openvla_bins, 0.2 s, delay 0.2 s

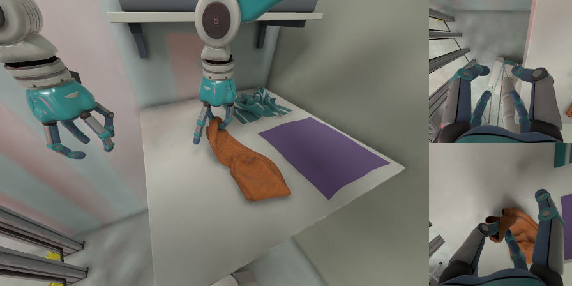R 5 -50 382, -2 69 72, 80 44 -41, 0, tips 0 -3 123, 76 0 121, 0 10 123, -78 0 121. L -257 -1 308, 0 73 68, 36 -63 68, 55, tips 0 34 123, 34 0 123, 0 -34 123, -34 0 124. Base. Head -6 42. Camera 298, 0 -74 -67

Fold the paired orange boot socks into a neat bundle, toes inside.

132 129 122 128 128 128 0 128 128 128 128 128 128 128 128 128 128 128 128 128 128 128 128 128 128 110 128 128 128 128 128 128 128 128 128 128 128 128 128 128 128 128 128
